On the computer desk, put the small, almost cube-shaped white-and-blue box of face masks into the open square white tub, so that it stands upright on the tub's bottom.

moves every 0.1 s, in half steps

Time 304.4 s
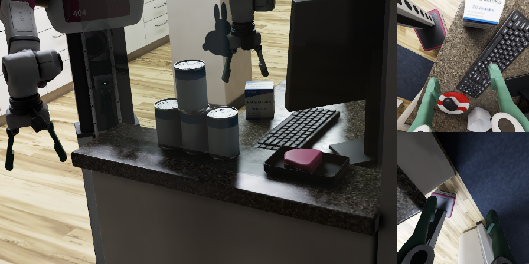C524 R400657577500600500403500476100e388619634 L523655690500600500597500524100e543579741

hold
L494502501498498502500
L474512503497488515500
L442524508495472534500
L412530509493452555500
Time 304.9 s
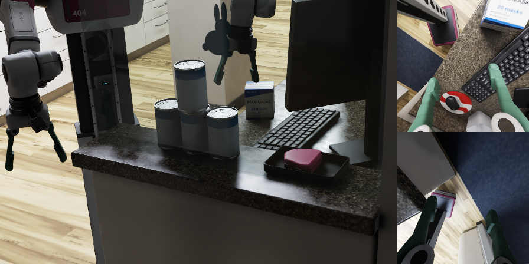C524 R400657577500600500403500476100e388619634 L514659691482598496590518539100e542582744

L398526503492428567500
L409518495493408573500
L440512488495390575500
L481512490500378567500
L523518501506378556500
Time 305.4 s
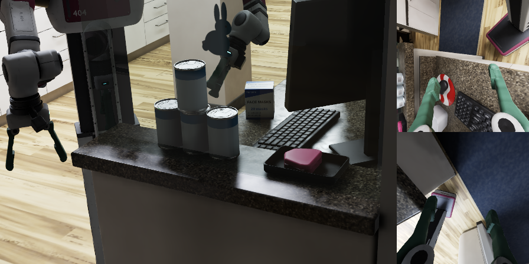C524 R400657577500600500403500476100e388619634 L499664689450572452496554584100e529597766

L550528522512386545500
L559532537513404532500
L549528539511428522500
L531518528506458511500
L513508512503484503500
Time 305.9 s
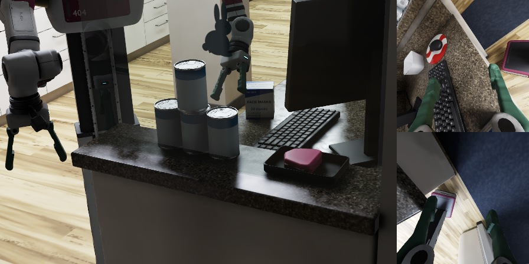C524 R400657577500600500403500476100e388619634 L511670697474568431433538563100e513599782

hold
L500500498
hold
hold
hold
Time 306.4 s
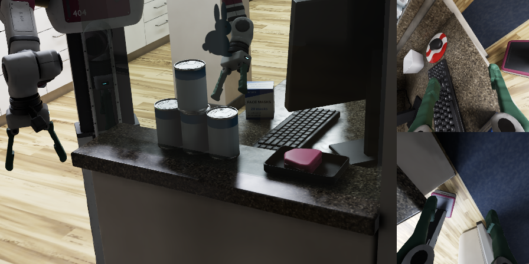C524 R400657577500600500403500476100e388619634 L511670697474568431433538563100e513599782

hold
hold
hold
L502498498500494500500
L508496490496482501500
L519492482490468502500
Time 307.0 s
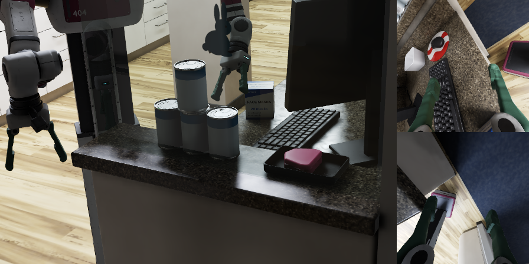C524 R400657577500600500403500476100e388619634 L512670696478567429429538559100e511599783

L531486475486452503500
L544482476485438505500
L554480486481424508500
L562478503480414510500
L567480525479406515500
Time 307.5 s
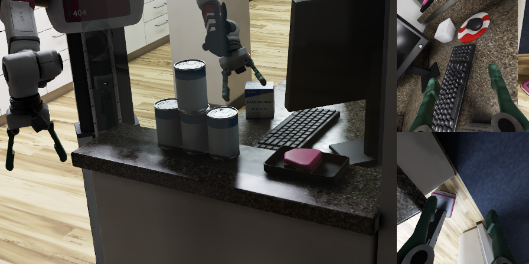C524 R400657577500600500403500476100e388619634 L525665692523555420407537499100e494609787

L563486548479400519500
L551492569480400523500
L534500585482402522500
L517508590485408524500
L498512588487416523500
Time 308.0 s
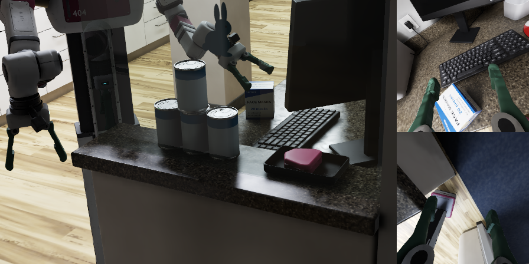C524 R400657577500600500403500476100e388619634 L536664711571555456441512420100e467620785

L487514581490428521500
L481514565492442518500
L481512547495458513500
L487508527498476509500
L494504511499490504500
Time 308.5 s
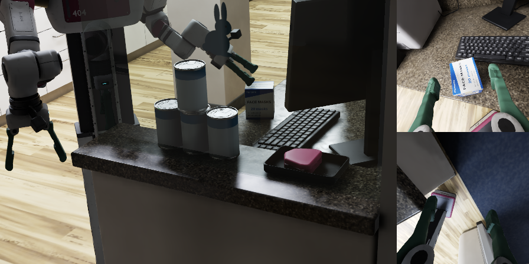C524 R400657577500600500403500476100e388619634 L532667726576564488484500401100e453624779

hold
hold
hold
hold
L510514498
L520528496
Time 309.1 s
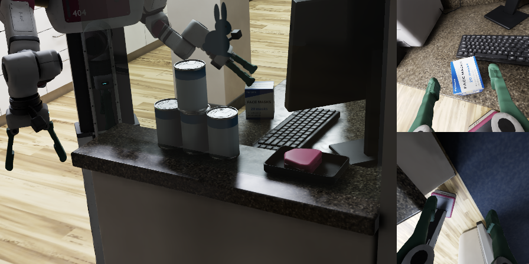C524 R400657577500600500403500476100e388619634 L533668726576564488485500401100e454624779

L525536495
L525538495
L522534495
L518526496
L508514498
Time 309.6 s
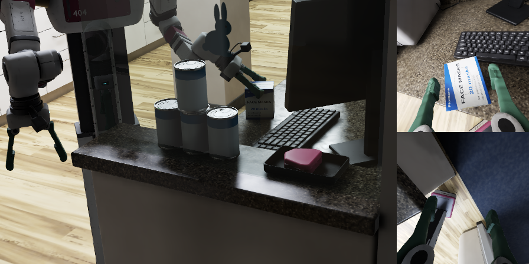C524 R400657577500600500403500476100e388619634 L539677725576564488485500401100e465627779

hold
hold
hold
L500500500502500498473
hold
